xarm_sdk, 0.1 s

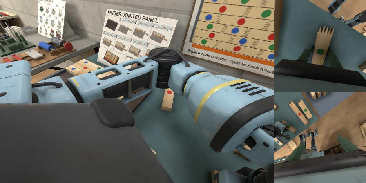R 305 -306 1158, 0 0 -100, 0 -100 0, 110. L 361 -27 872, -1 -1 -100, -58 81 0, 56. Base. Head 57 44. Camera 181 69 1245, 39 61 -69, 84 -54 0
right.set_servo_cartesian([305.4, -305.7, 1157.9, -180.0, 0.0, 0.0])
right.set_gripper_position(850)
left.set_servo_cartesian([360.8, -26.8, 872.5, -179.9, -0.6, -144.6])
left.set_gripper_position(433)
base.move(0.0, 0.0, 0.0)
head.move(57.2, 43.8)

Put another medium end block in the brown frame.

right.set_servo_cartesian([305.4, -305.6, 1157.9, -180.0, 0.0, 0.0])
left.set_servo_cartesian([360.7, -26.8, 866.5, -179.8, -0.5, -144.6])
base.move(0.0, -0.1, 0.0)
